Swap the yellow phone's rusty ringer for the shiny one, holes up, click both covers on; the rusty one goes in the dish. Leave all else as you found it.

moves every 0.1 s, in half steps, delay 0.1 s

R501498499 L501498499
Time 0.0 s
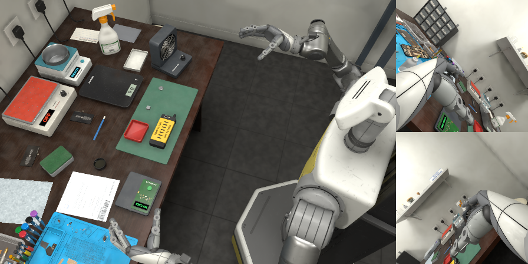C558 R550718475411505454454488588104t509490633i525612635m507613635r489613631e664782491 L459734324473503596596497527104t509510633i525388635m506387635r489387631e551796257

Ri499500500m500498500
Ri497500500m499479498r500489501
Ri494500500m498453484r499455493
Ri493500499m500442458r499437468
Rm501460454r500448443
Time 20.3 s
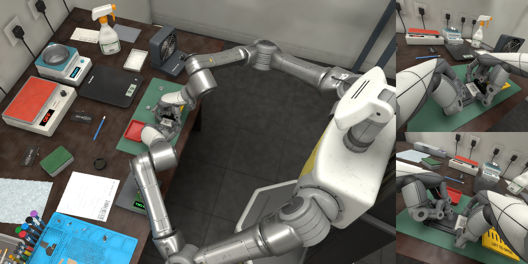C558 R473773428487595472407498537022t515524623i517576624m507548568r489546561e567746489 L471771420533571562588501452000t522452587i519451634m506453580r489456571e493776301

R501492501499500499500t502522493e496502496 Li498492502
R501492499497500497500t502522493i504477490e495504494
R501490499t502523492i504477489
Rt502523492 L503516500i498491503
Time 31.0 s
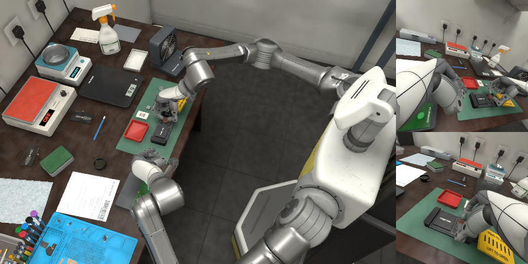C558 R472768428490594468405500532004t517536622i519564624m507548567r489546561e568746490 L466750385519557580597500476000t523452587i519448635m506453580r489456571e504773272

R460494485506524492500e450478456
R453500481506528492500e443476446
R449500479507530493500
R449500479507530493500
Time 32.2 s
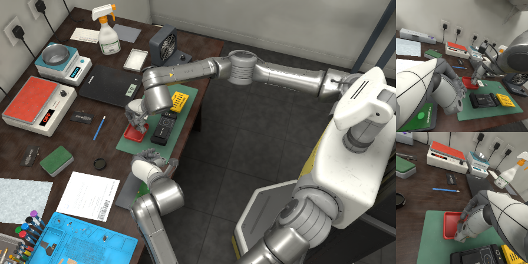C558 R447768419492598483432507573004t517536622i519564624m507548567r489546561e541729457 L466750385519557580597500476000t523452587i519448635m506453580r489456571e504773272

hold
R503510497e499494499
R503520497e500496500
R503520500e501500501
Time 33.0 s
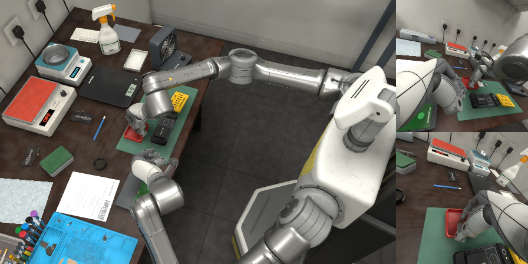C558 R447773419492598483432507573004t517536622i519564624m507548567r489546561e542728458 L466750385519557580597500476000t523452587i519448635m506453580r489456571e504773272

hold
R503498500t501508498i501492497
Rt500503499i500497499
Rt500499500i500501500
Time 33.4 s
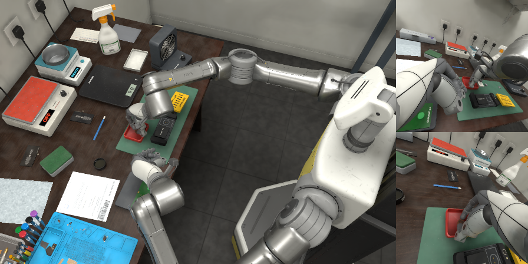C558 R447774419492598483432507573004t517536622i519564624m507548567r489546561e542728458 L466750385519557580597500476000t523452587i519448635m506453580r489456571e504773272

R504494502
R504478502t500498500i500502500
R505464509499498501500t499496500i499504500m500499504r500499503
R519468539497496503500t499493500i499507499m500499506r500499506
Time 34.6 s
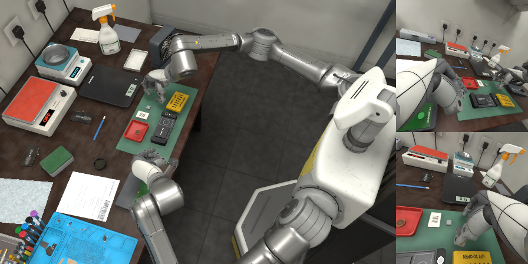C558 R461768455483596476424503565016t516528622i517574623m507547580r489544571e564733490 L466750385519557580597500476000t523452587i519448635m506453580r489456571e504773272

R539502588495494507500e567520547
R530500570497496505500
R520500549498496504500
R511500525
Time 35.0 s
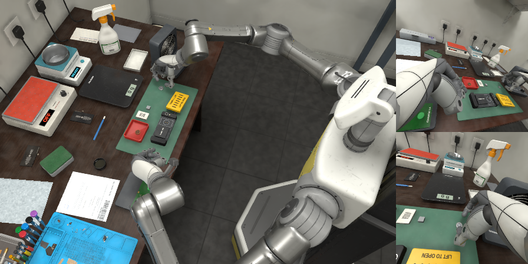C558 R468768472479594473421500561016t516528622i517574623m507547580r489544571e578736501 L466750385519557580597500476000t523452587i519448635m506453580r489456571e504773272

R504498507499500501500
R501498499
hold
hold
hold
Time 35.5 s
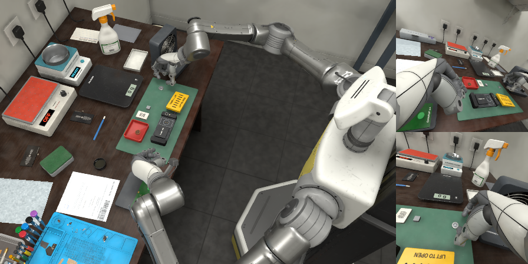C558 R468768474479594473421500561016t516528622i517574623m507547580r489544571e581737502 L466750385519557580597500476000t523452587i519448635m506453580r489456571e504773272

R493514493
R486530488501500499500
R488536489
R495530494
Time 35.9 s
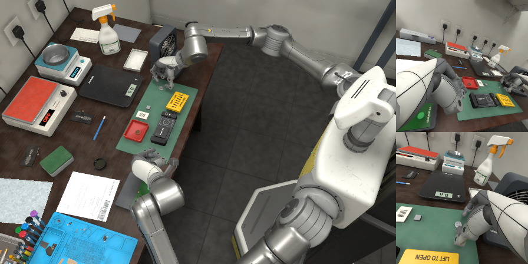C558 R466773473480594473421500561016t516528622i517574623m507547580r489544571e579738501 L466750385519557580597500476000t523452587i519448635m506453580r489456571e504773272

R500518497
hold
hold
hold
Rt500504500i500497500
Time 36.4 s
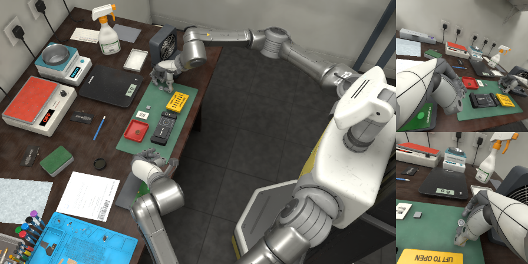C558 R466776472480594473421500561016t516528622i517574623m507547580r489544571e578740500 L466750385519557580597500476000t523452587i519448635m506453580r489456571e504773272

Rt501505500i501495500
Rt501505500
Rt501505500i501495500
Rt501505500i500495500
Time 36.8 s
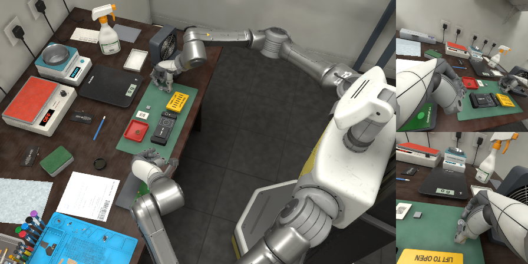C558 R466776472480594473421500561009t517533622i518569623m507547580r489544571e578740500 L466750385519557580597500476000t523452587i519448635m506453580r489456571e504773272

Rt501505500i500495500
Rt501505500i500495500
Rt500501499i500499499
R503498500t500505498i501495497m500500499r500500498
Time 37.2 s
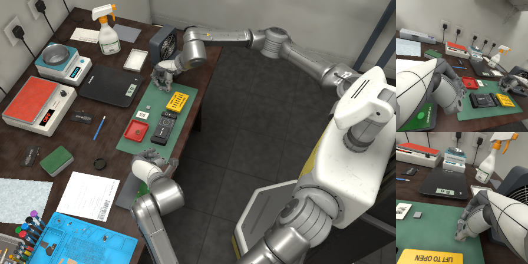C558 R466776472479594473421500561003t517537623i518566624m507547580r489544571e578740500 L466750385519557580597500476000t523452587i519448635m506453580r489456571e504773272

Rt501509497i502491496m500500496r500500497
R503496500t501510497i502490496r500500497
R503494500t501511496m500500497r500500497
R503490500t501511496i501489495m500500497r500500497
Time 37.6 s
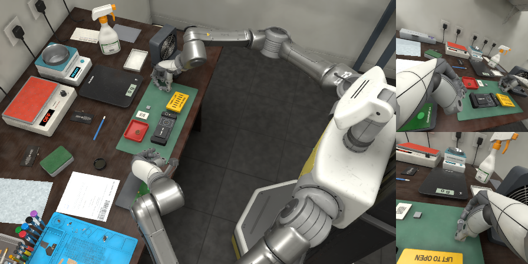C558 R466776472480594473421500561003t517537623i519566624m507547576r489544568e579740500 L466750385519557580597500476000t523452587i519448635m506453580r489456571e504773272

R503486500t501511496m500500497r500500497
R501482499t501511496m500500497r500501497
R501480499t501511496m500500497r500501497
R503484500
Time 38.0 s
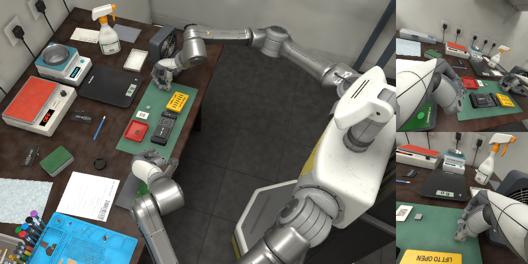C558 R466773472479594473421500561003t517537623i518566624m507547573r489544564e578739500 L466750385519557580597500476000t523452587i519448635m506453580r489456571e504773272

Rt501511496m500500497r500501497
hold
Rt501511496m500501497r500501498
hold
R501490499
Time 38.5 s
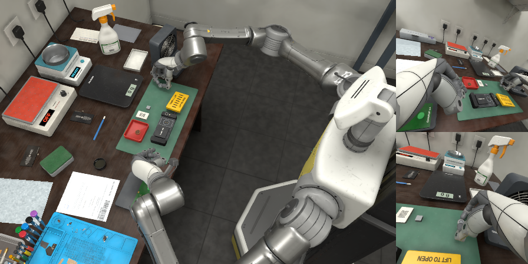C558 R466772472479594473421500561004t517537623i518566624m507548569r489546561e578738500 L466750385519557580597500476000t523452587i519448635m506453580r489456571e504773272

R502474496
R507470475500494500500
R512480441500486500500
R514490414501480501500
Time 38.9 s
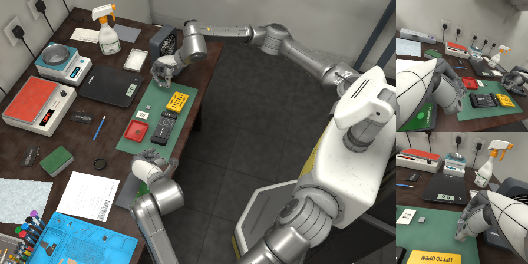C558 R466768470480594473420500560004t517537623i518566624m507548568r489546560e578736500 L466750385519557580597500476000t523452587i519448635m506453580r489456571e504773272

R516496405500478500500e480514483
R516498405500476500500
R516500405501476499500
R516498405501478499500
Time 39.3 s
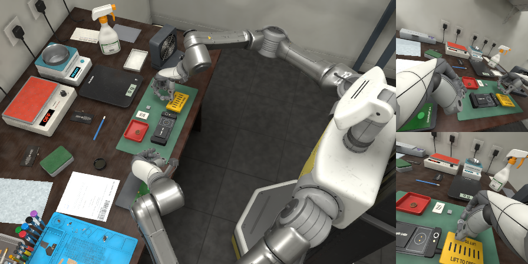C558 R469767450484594471411499546004t517537623i518566624m507548568r489546560e574737498 L466750385519557580597500476000t523452587i519448635m506453580r489456571e504773272

R516498407500478500500
R515506427500482500500
R509518459500490500500
R504520486
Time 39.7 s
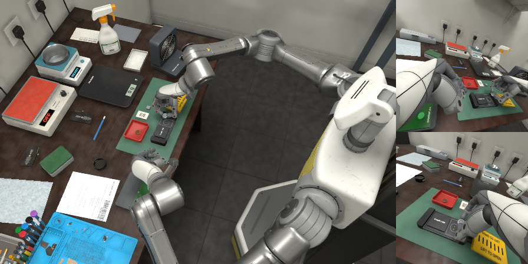C558 R473768431489595470405499532004t517537623i518566624m507548568r489546560e569738493 L466750384519557580597500476000t523452587i519448635m506453580r489456571e504773272

R503510497
hold
hold
hold
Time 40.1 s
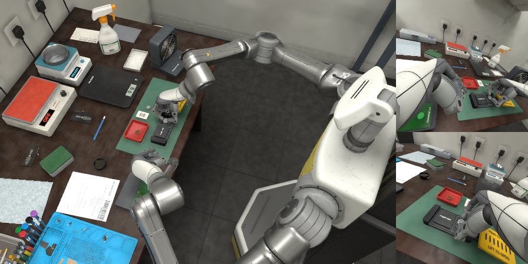C558 R473771429490595470405499531004t517537623i518566624m507548568r489546560e568739492 L466750385519557580597500476000t523452587i519448635m506453580r489456571e504773272

R506504500
R508508500501500501500
R508510500503500503500
R504508502
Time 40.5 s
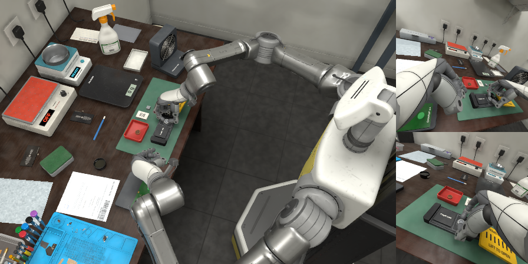C558 R474772429489595470405499530004t517537623i518566624m507548568r489546560e569740493 L466750385519557580597500476000t523452587i519448635m506453580r489456571e504773272

R501506501
hold
R503500500t501511496r500501500
Rt501511496i502489495
Rt501508497i502492496
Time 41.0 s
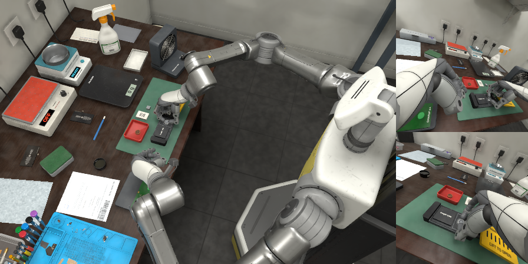C558 R474773429488595471405498531004t517537622i518566624m507548568r489547560e569741493 L466750385519557580597500476000t523452587i519448635m506453580r489456571e504773272

R503500500499500499500t500503499i500497499r500499500
R503500500497500500500t500499500i500501500
R501500501497500500500
R500500503496500498500t500498500i500501500
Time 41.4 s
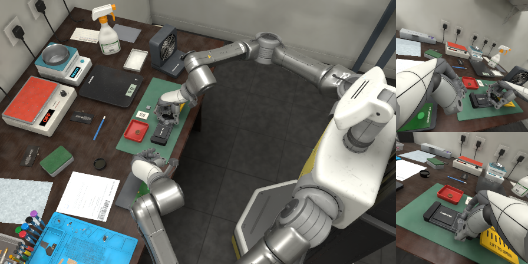C558 R474774429489595470405499531004t517537622i518566624m507548568r489546560e569741493 L466750385519557580597500476000t523452587i519448635m506453580r489456571e504773272

R497498503i500502500
R496498501497500500500t500498500
R496496498m500500501r500500501
R497498500m500499506r500498505
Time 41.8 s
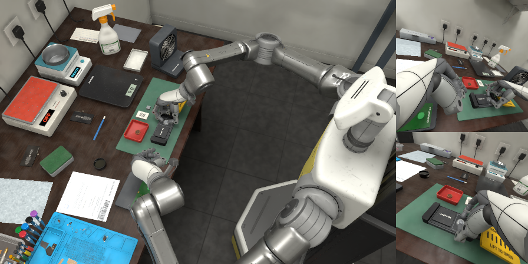C558 R473774429490594467405500531007t517535622i518568624m507548568r489546560e569741493 L466750385519557580597500476000t523452587i519448635m506453580r489456571e504773272

Ri500499500m500498508r500499506
R501496501m500499508r500499506
R503490500r500499504
R503486500
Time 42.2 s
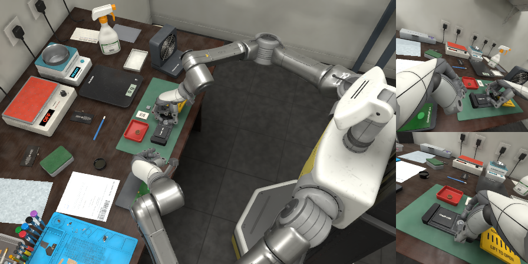C558 R472773429490594467405500531007t517534622i518567624m507547576r489544567e569741492 L466750385519557580597500476000t523452587i519448635m506453580r489456571e504773272

R494476503r500500502e493496495
R481470509m499500502r500500502
R458476516
R439484522m500500502r500500501
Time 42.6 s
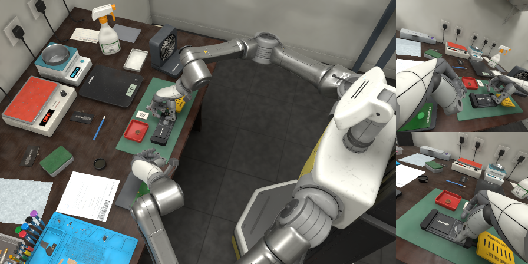C558 R469768430490594467405500531007t517534622i518567624m507547578r489544570e567739492 L466750385519557580597500476000t523452587i519448635m506453580r489456571e504773272

R458492516r500500501
R487496506
hold
hold
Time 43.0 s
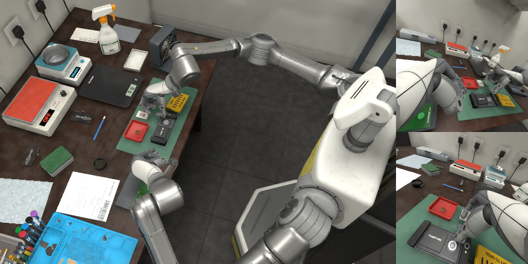C558 R461767433490594467405501530007t517534622i518567624m507547580r489543571e563737488 L466750385519557580597500476000t523452587i519448635m506453580r489456571e504773272

R491500508501500501500t500499500i500502500
R478502514504502499500t499495500i499505500
R466502522507502499500t499492500i499508500
R457502527510502499500t498490500i498510500
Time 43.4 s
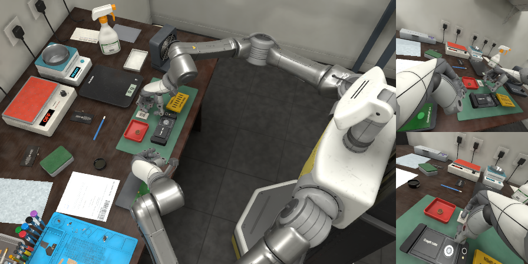C558 R458768435490595469405500531012t516531622i518571624m507547580r489543571e562736487 L466750385519557580597500476000t523452587i519448635m506453580r489456571e504773272

R462500526510502499500t498489500i498510500
R474500518507502499500t499492501i499508500
hold
R498498504
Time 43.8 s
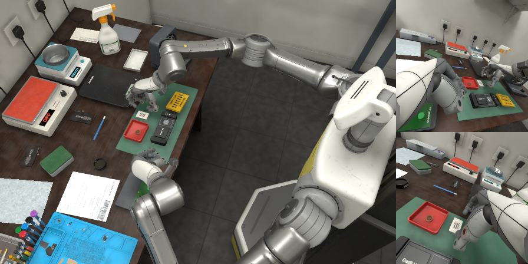C558 R450768440492596475405500532029t514519623i516583624m507547580r489543571e557733483 L466750385519557580597500476000t523452587i519448635m506453580r489456571e504773272

R503498500501500501500t500499500
R503498500
R503500500
R500514494
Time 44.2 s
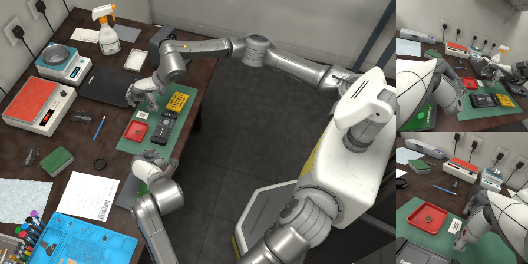C558 R450768440491597475405499532031t514518623i516584624m507547580r489543571e557733482 L466750385519557580597500476000t523452587i519448635m506453580r489456571e504773272

R498530486500498500500
R498536489
R500532494e495526488
R503518500
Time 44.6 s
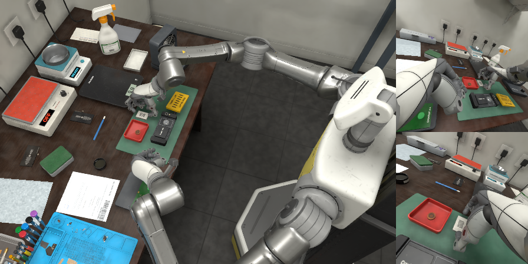C558 R449775438492597476405500531031t514518623i516584624m507547580r489543571e556736481 L466750384519557580597500476000t523452587i519448635m506453580r489456571e504773272

hold
R503498500
hold
Rt500501499i500498499
Rt501505499i501495499
R503496500i501495500
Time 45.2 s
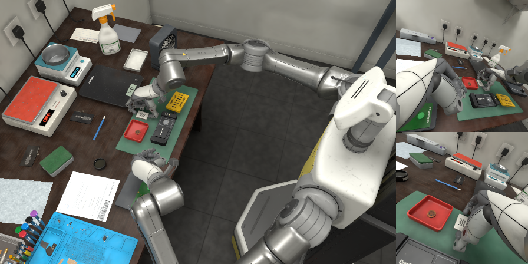C558 R450777438491597475405500531029t514519622i516582624m507547580r489543571e557738481 L466750385519557580597500476000t523452587i519448635m506453580r489456571e504773272

R503496500i501495500
Ri500495500
Ri500499500
Ri501496499
Rt500503499i501495498m500500498r500500498
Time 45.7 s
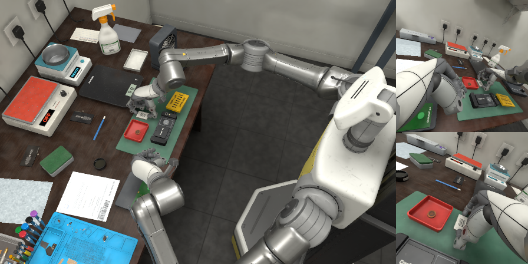C558 R450776438491597475405499531024t515522622i517577624m507547580r489543571e557738481 L466750385519557580597500476000t523452587i519448635m506453580r489456571e504773272

Rt500504499i501494498m500500497r500500497
R503496500t500505499i500496499m500500497r500500497
R503494500t500505500i500496500m500500497r500501497
R503488500t500505500
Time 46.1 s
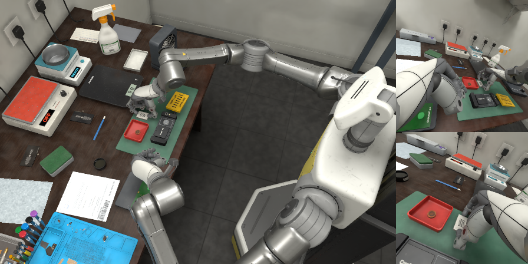C558 R450776438491597475405500531022t515522622i518575623m507547577r489544568e557738481 L466750385519557580597500476000t523452587i519448635m506453580r489456571e504773272

R503482500t500506499i501494499m500500498r500501498
R503480500t500507499i501493498m500501498
R503482500t500508498i501492497m500501498r500500498
Rt500509498i501491497m500501497r500500498
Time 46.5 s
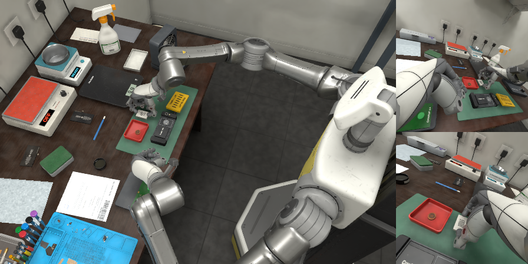C558 R450773438491597475405499531022t515523622i517575624m507547574r489545566e556736481 L466750385519557580597500476000t523452587i519448635m506453580r489456571e504773272

Rt500507499i501492498m500500497r500501497
Rt500506499i501494498m500500497
Rt500506499r500501498
R503494500m500500498
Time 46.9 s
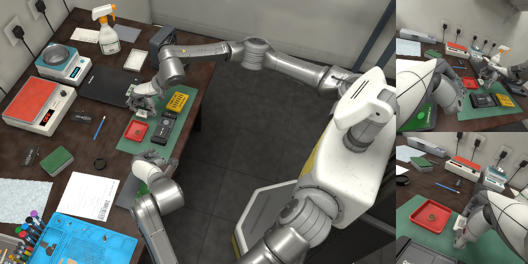C558 R450772438491597475405499531022t515523622i517575624m507548571r489546563e556736481 L466750385519557580597500476000t523452587i519448635m506453580r489456571e504773272

R506480500
R516466497
R546472483499500501500
R578486470496500501500
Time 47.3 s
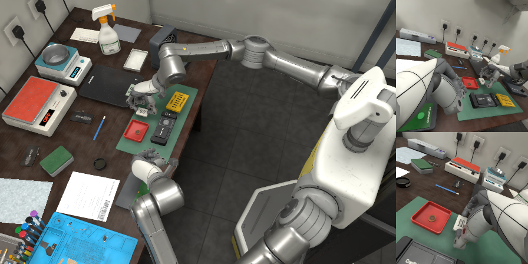C558 R451769437491597475405499531022t515523622i517575624m507548569r489546562e557734482 L466750385519557580597500476000t523452587i519448635m506453580r489456571e504773272

R594496467496500501500t501507498i501494498r500500499e542518540
R591502467496500501500t501508498i501492498e539520535
R565514477t500509498i501491497m500501499e527520521
R535524488t501510498i502490497r500501499
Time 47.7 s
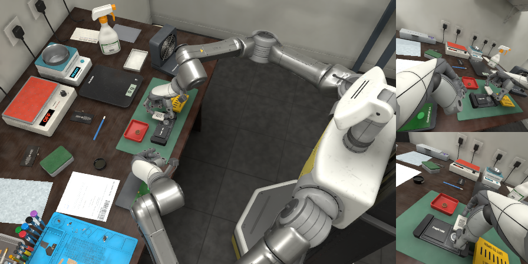C558 R468767431489596473405498532022t515523622i517575624m507548569r489546561e565736491 L466750385519557580597500476000t523452587i519448635m506453580r489456571e504773272

R513518496499498499500t501509498i502491497
R504506499t501506499i501494498
hold
Rr500499501
